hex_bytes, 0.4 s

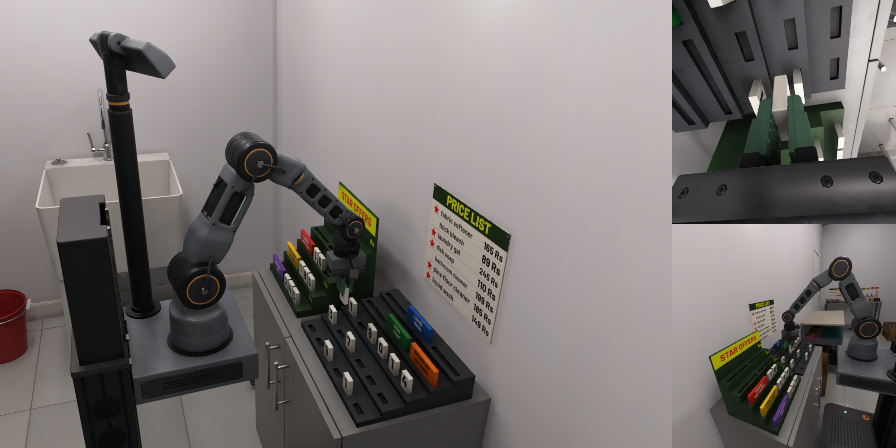R 57 813 1351, 0 100 0, -93 0 -36, 11. Base. Camera 978, 2 42 91, 100 -4 0

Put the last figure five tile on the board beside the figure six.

3487A772E800800800FFF800800800
